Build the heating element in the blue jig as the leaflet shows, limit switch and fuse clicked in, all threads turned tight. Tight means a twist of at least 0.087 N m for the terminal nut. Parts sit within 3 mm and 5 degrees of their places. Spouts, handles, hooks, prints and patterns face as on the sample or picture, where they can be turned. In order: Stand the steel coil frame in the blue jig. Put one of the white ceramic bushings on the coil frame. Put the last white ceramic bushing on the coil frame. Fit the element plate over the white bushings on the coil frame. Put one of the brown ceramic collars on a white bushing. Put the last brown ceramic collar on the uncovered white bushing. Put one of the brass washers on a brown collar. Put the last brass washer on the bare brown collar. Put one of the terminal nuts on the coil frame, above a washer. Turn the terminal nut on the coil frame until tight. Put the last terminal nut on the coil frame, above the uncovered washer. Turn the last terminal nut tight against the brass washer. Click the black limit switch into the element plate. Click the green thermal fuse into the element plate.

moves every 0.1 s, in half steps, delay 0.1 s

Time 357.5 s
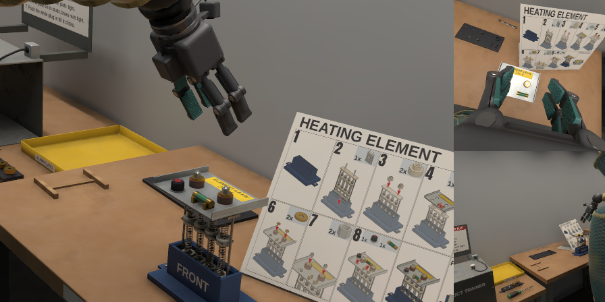C520 R503577514542584535565500424067e433516384

hold
hold
hold
hold
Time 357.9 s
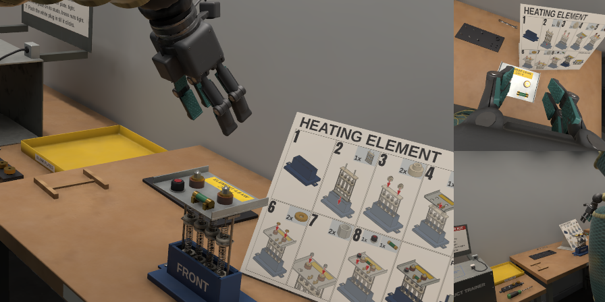C520 R503577514542584535565500424067e433516384

done
